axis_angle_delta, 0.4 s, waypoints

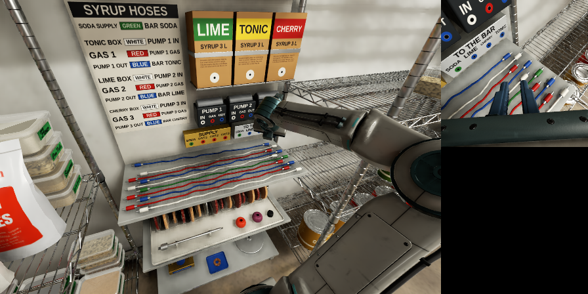R 509 -319 164, 50 -51 -70, -72 -70 0, 18. Base. Head -23 34. Camera 5 115 531, 76 -33 -56, -39 -92 0

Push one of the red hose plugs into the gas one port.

position: 4.1 -2.4 -3.1; rotation: 0.00 -0.02 -1.00 18.0
